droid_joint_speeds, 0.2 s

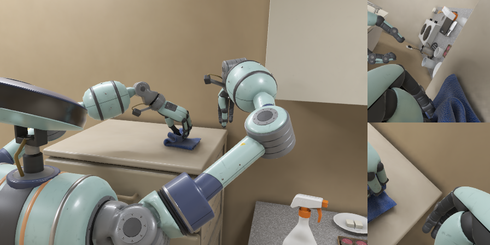R joints -44 135 68 76 108 -70 14, 627 -289 1339, 5 1 -100, 96 26 5, 28, tips 15 25 125, 21 68 126, 4 68 125, -12 69 121. L joints 108 3 -83 55 110 -56 -49, 656 -137 1269, 46 -13 -88, 7 99 -11, 1, tips 16 -37 125, 20 -55 126, 3 -53 127, -13 -47 121. Torso joints 448. Camera -503 -471 1617, 93 27 -24, 28 -96 2

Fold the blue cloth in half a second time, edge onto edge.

[0.00, 0.00, 0.00, -0.01, 0.00, 0.00, -0.01, 0.70, 0.000, 0.000, 0.000, 0.000, 0.000, 0.000, 0.000, 0.000, 0.000, 0.000, 0.000, 0.000, -0.01, -0.02, 0.00, -0.04, 0.00, -0.01, -0.02, 1.00, 0.000, 0.000, 0.000, 0.000, 0.000, 0.000, 0.000, 0.000, 0.000, 0.000, 0.000, 0.000, 0.000]
